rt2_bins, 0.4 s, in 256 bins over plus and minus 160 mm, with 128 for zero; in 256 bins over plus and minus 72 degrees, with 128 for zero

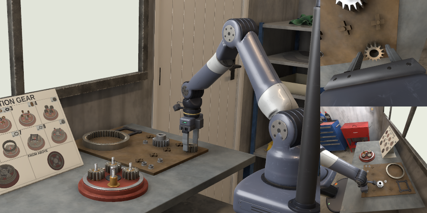R 531 -143 36, 0 0 -100, 13 -99 0, 69. Base. Camera -532 1414 673, 60 -76 -25, -78 -62 2

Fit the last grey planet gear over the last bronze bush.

0 128 128 125 129 128 128 188 128 128 128
